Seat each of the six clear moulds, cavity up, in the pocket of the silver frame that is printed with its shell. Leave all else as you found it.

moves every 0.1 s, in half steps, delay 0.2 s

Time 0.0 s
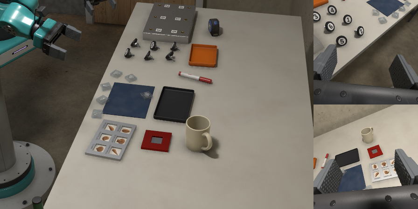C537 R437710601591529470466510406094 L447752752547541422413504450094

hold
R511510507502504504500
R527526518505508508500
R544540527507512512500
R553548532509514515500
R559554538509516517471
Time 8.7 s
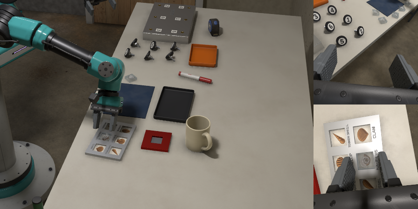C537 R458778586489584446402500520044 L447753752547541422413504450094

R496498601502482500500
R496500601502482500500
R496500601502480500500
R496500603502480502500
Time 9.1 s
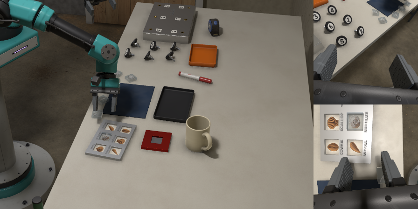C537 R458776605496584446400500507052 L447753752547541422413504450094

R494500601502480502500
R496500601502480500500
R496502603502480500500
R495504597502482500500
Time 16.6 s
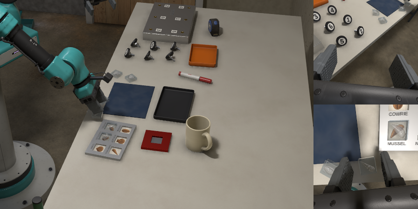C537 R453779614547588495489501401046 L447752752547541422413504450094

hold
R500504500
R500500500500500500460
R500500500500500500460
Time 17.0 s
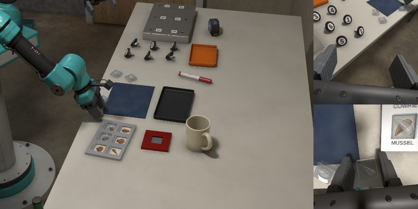C537 R453784615546589498489503401045 L447752752547541422413504450094

R500500500500500500460
R500500500500500500465
hold
hold
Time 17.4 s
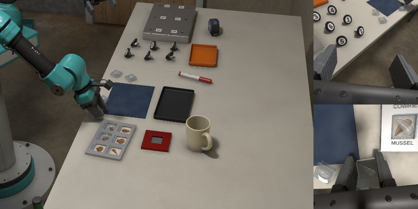C537 R453784615546589498489503401034 L447752752547541422413504450094

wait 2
R503478490498502498500
R510458473496504498500
R522460444494506498500
R534474417492508499500
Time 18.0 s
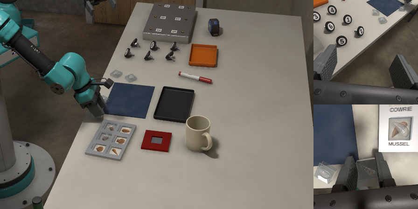C537 R454781613547588496488502401034 L447752752547541422413504450094

R537488403492508499500
R538494401492508499500
R538498401490510499500
R538500401490510497500
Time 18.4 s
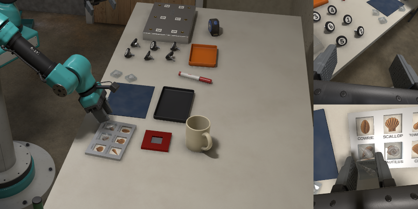C537 R461776595547588489483497402034 L447752752547541422413504450094

R538504401490508497500
R535508407490508499500
R527514434492508499500
R517518459
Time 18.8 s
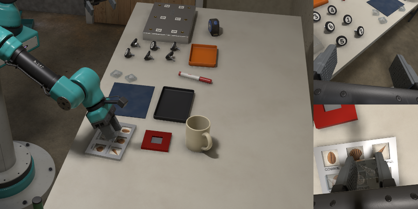C537 R469777573547586480476491403034 L447752752547541422413504450094

R507512481498502498500
R502504496
hold
hold
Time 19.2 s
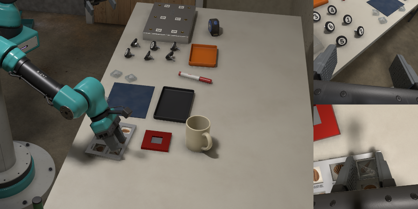C537 R472779565546585477473488404034 L447753752547541422413504450094

R500510500
R500518500498500500500
R498516502
R496508506500500500500
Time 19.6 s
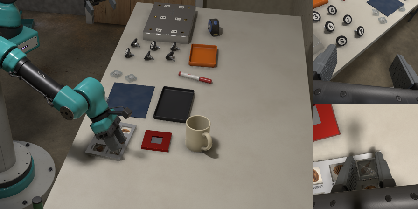C537 R472781565547585476473488404034 L447752752547541422413504450094

R498504502504500502500
R502504500506500506500
R502506498507500508500
R502506498507500508500
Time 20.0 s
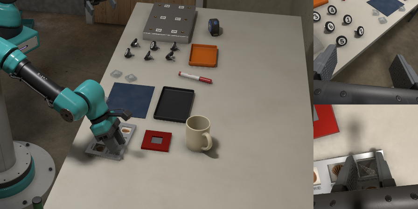C537 R472782566546586477473489404034 L447752752547541422413504450094

hold
hold
R500500500500500500500
hold
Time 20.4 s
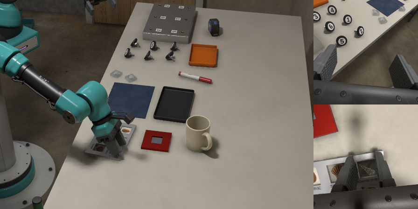C537 R472783565542589481474491404034 L447752752547541422413504450094

R500500500500500500510
hold
hold
hold
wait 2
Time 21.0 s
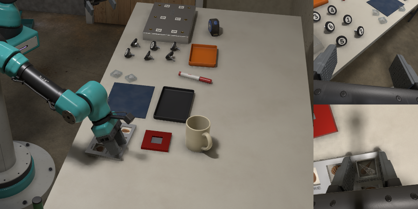C537 R472783565542589481474491404044 L447752752547541422413504450094

R498482506500504500500
R497462518500508498500
R490458547500514496500
R482472574502518496508
R479484590502520496500
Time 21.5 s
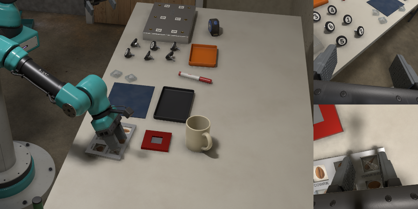C537 R472778568542588479469492405044 L447753752547541422413504450094

R477496592502522498500
R477498594502522496500
R477498592502520496500
R477500594502520496500
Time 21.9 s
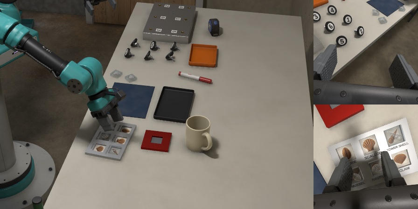C537 R467775588541587473455494411052 L447753752547541422413504450094

R477500594500522496500
R477500594500522498500
R479500590502522498500
R477502592502522496500
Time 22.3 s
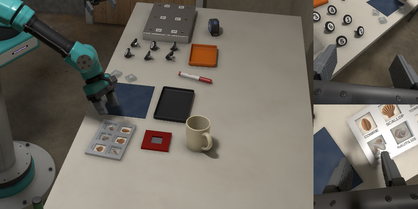C537 R462775606540586468443496418052 L447753752547541422413504450094

R477504590502522496500
R482510574500518498500
R488516551500512498500
R494512525
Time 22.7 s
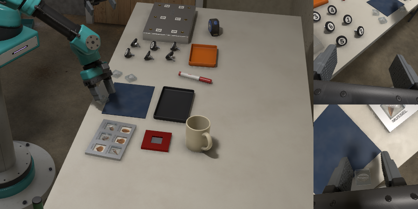C537 R457776629537585462429500430052 L447752752547541422413504450094

R499504508500502500500
hold
hold
R500512502502500494493
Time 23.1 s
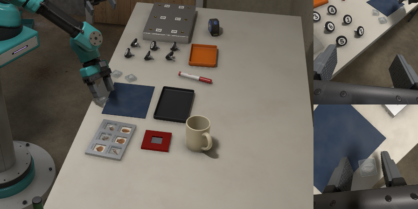C537 R455778634536584460426500433052 L447752752547541422413504450094

R498524504503498486500
R498530502501498488500
R500526500500498494500
R500514502
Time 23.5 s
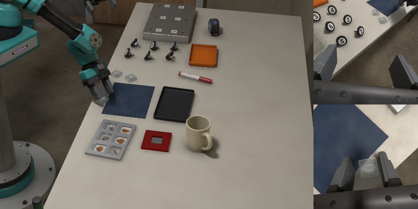C537 R455780634541583461427504432045 L447752752547541422413504450094

hold
R500500500
R500500500500500500460
R500500500500500500460
R500500500500500500460
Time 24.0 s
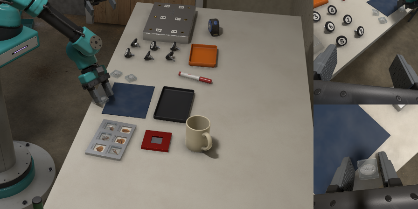C537 R455784634543582462427506431045 L447752752547541422413504450094

R500500500500500500464
hold
hold
hold
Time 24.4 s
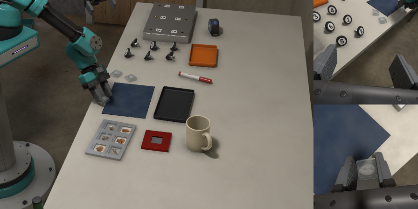C537 R455784634543582462427506431034 L447752752547541422413504450094

hold
R505480492500496500500
R512460479498488500500
R526460452496480502500
R541474429494472502500
R548486416494470502500
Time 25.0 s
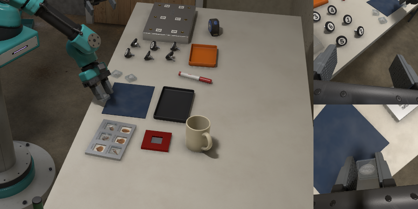C537 R457778631545581463432505427034 L447752752547541422413504450094

R549494414494470502500
R549500414492470503500
R548502416492470501500
R548504416494470500500
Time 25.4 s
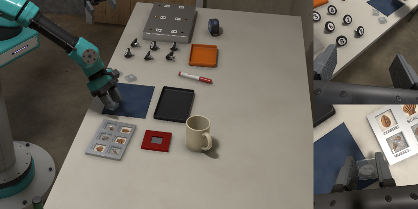C537 R468776613550581470449499414034 L447752752547541422413504450094

R546508418494472500500
R535516439496478500500
R521518464496484500500
R511512483
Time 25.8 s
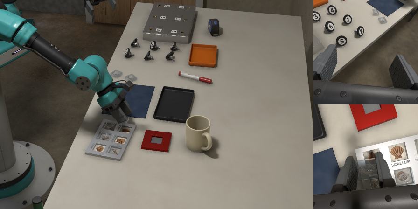C537 R477777595554581477468494405034 L447752752547541422413504450094

hold
hold
R500510500
R500518502500498500500
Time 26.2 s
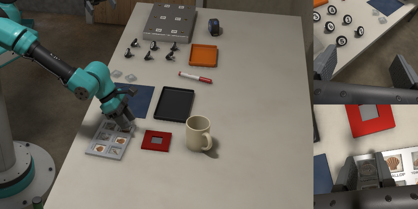C537 R479779592555580478473493404034 L447752752547541422413504450094

R498516504
R498508504502500500500
R498506502506500502500
R500506500508500505500
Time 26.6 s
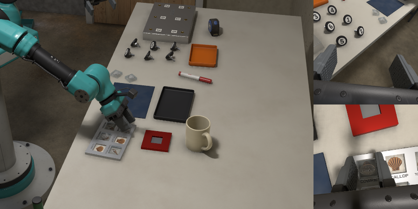C537 R479782593556580479474493404034 L447752752547541422413504450094

R502508498511500507500
R502508498510500505500
R502504498506500504500
hold
